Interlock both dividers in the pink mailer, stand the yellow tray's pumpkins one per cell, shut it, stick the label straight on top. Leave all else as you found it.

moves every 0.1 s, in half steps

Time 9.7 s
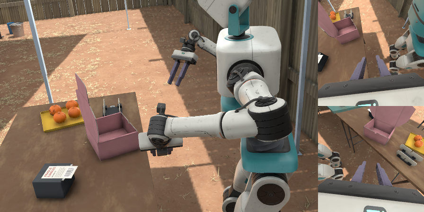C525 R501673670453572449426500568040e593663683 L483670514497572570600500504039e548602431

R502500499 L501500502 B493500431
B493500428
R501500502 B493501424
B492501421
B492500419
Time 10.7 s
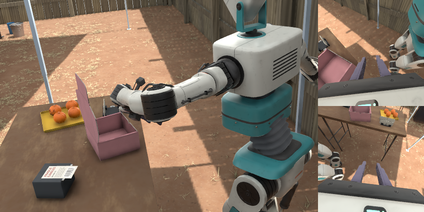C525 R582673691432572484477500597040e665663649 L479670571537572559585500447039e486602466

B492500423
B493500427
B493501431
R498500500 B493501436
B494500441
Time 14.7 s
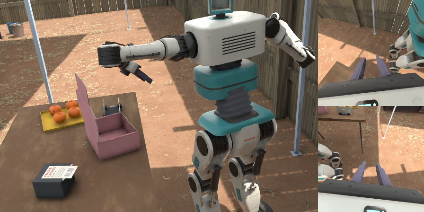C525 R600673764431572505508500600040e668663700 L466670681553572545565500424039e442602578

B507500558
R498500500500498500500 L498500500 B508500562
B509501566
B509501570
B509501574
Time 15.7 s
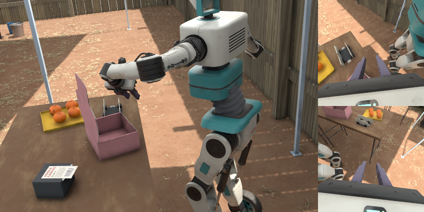C525 R522673771439572468454500589040e613663752 L452670630521572566595500470039e484602530

B511501584
B511500584
B510500583
B510501582
B510501581
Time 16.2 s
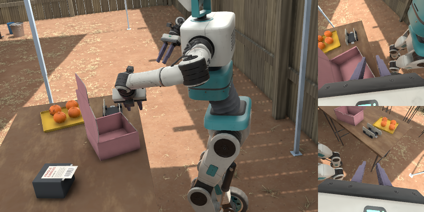C525 R479673756452572450428500569040e571663767 L456670600499572570600500501039e519602516

B510501579
B510501576
B509501572
B509500569
B508500565
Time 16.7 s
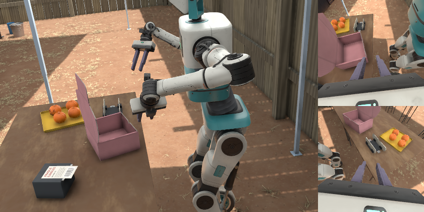C525 R446673731468572438411500546040e532663768 L468670575480572567596500530039e552602512

B508500561
B507501556
B506501551
B506500546
B505500540
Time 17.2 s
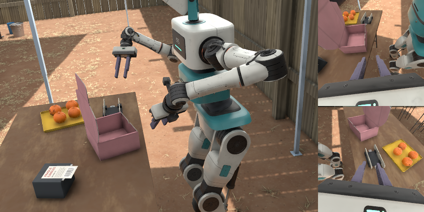C525 R427673708482572433404500527040e503663762 L481670560466572561587500549039e577602516

R500500502 L498500502 B504500534
B504500528
B503500521
R500502502 L498500500 B502500515
R500500502500502500500 B501500508
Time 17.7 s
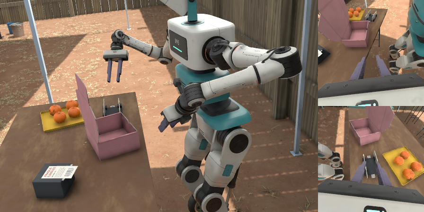C525 R420673696488572432402500517040e491663757 L488670554460572557582500557039e588602519

hold
hold
R490514492506494500496
R477530485510486500500
R465542479514480499500
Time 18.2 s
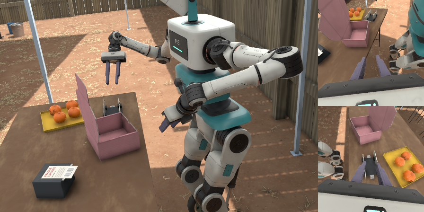C525 R417676694492575434401500513040e487661757 L489670554460572557582500557039e588602519

R461550477518476499500
R459552478520476501500
R459552478520476503500e435492466
R463546479518480501500
R471534483514484501500
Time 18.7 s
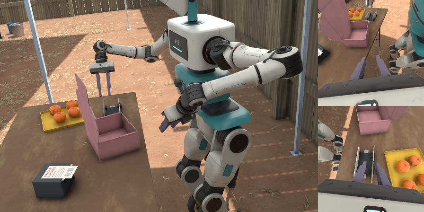C525 R407690688506585448400500490036e469656750 L488670554460572557582500557039e588602519

R484518493
hold
R500500500500500500500
hold
hold
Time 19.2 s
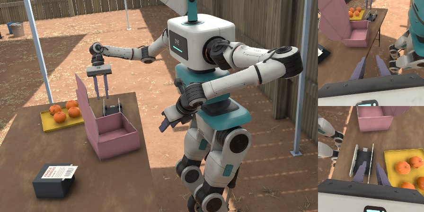C525 R405692687507587451401500486036e466656748 L489670554460572557582500557039e588602519

R502518490
R503534480
R503540476
R503538478
R503534480
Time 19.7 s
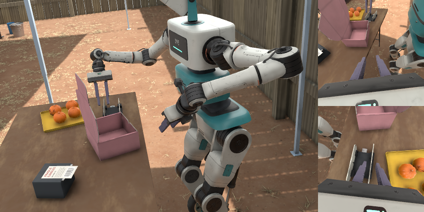C525 R405700682507587450401500486036e467659746 L488670554460572557582500557039e588602519

R503530484
R502518490
hold
hold
R500500500500500500464
hold
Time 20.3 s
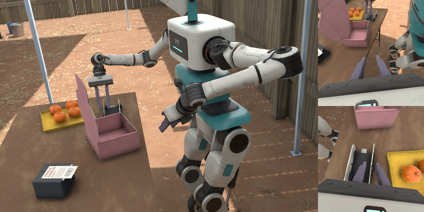C525 R406704680507587450401500486036e468661745 L489670554460572557582500557039e588602519

hold
hold
hold
hold
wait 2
R500486500500500500504
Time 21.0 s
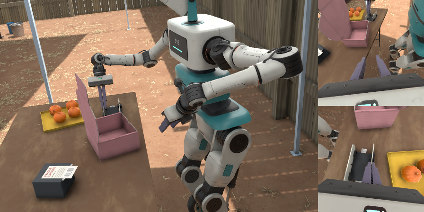C525 R406704680507587450401500486002e468661745 L488670554460572557582500557039e588602519

R500472500
R500460500
R500454500e490492498
R500436500
R502420494e476468507
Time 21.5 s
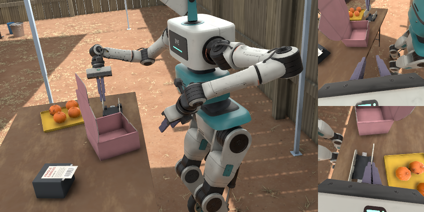C525 R406690680507587450401500486003e465658745 L488670554460572557582500557039e588602519

R507416474500498500500e468458505
R514428447500494500500e462458497
R519460423500492500500e463480475
R522488407498490500500
R524502401498488498500
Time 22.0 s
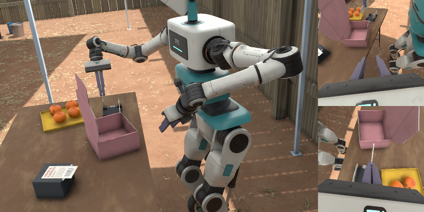C525 R410678661510587451402500480003e455651741 L489670554460572557582500557039e588602519

R524506401498490500500
R524506399498490500500
R526504399498490500500
R524504401500490500500
R524506401500490500500e479512421
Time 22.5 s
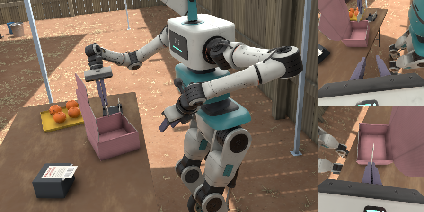C525 R417679634516587453405501470003e447655722 L488670554460572557582500557039e588602519

R524504401498490500500e483510419
R526504401498490502500e485504421
R524504403500490502500e487496420
R522506405500490500500
R519504421498492500500
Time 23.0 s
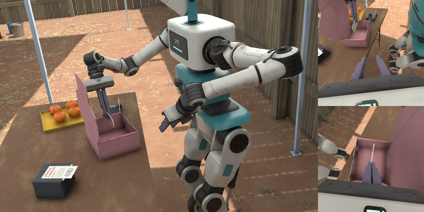C525 R424681607520587455408501460003e443655699 L488670554460572557582500557039e588602519

R516502441498494500500
R509500470
R502500490
hold
hold
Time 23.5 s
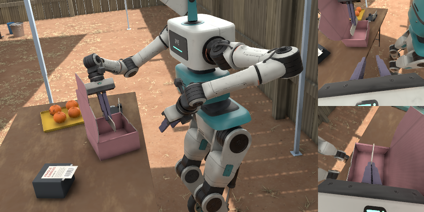C525 R425681602521586454409500459003e443654693 L489670554460572557582500557039e588602519

R500520500
R500544500
R500562500
R500568500
R498568500
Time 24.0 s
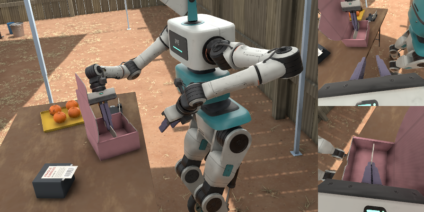C525 R425695601521586454409501459003e446658695 L489670554460572557582500557039e588602519

R498562502e518526503
R500544502
R500526500500500502500
R500516500
R500514500
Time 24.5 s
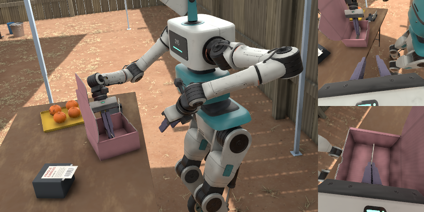C525 R425704602521587454409500459003e449662695 L489670554460572557582500557039e588602519

R500510500
hold
hold
R500502500500500500518
hold
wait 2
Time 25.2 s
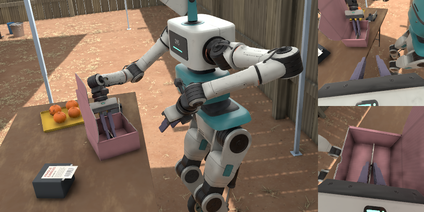C525 R425705602520587454409500459021e449663696 L489670554460572557582500557039e588602519

hold
hold
hold
hold
hold
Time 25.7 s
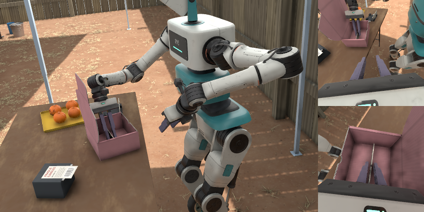C525 R425705602520587454409500459021e449663696 L489670554460572557582500557039e588602519

hold
R500482500
R500462500
R500442500
R500428504
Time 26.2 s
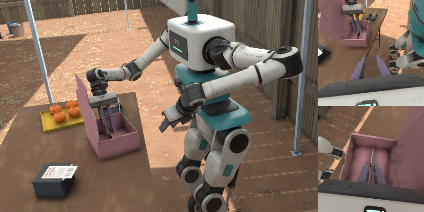C525 R425696602520586454409500459021e447660695 L489670554460572557582500557039e588602519

R499418520500502498500
R500420542500504498516e487482525
R499448574500506500500e500498556
R500480598498508500500e513510584
R498496608498508498500e522512597
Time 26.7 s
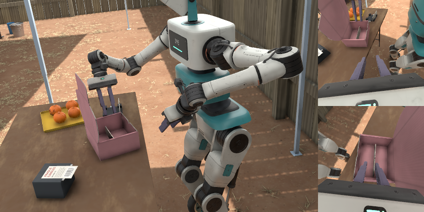C525 R425682620517586452407499464037e446658707 L488670554460572557582500557039e588602519

R498500610498508498500e528508597
R498502610500508498500e534504597
R500504610500508498500
R498508608500510498500
R498512608498510498500
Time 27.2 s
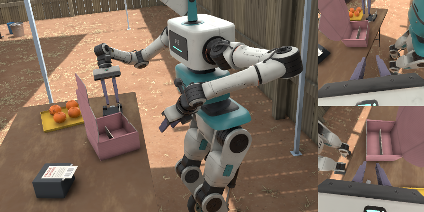C525 R424683650514585449404499473037e456658734 L489670554460572557582500557039e588602519

R498516608498508498500
R498518608500508500500e561476584
R498522606500508500500e565472576
R498524606500508498500e567466572
R498526606500510498500e564462564
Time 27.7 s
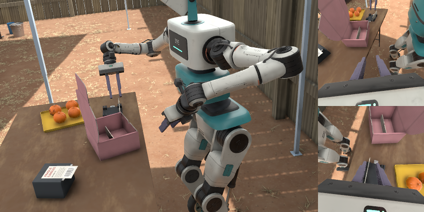C525 R424688679510584447402500481037e473650758 L489670554460572557582500557039e588602519

R498526602500510498500e562468552
R499522586500508500500
R500516564500504500500
R499510534
R500504512
